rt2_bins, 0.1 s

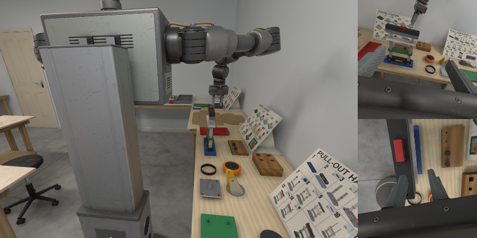R 501 -406 1105, 23 1 -97, 12 -99 2, 37. L 468 74 1182, 0 -99 -15, -100 0 0, 110. Base. Camera -523 -279 1353, 94 11 -33, 11 -99 -2

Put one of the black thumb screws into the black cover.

0 132 110 126 127 131 141 178 128 128 128 128 128 128 0 128 128 128
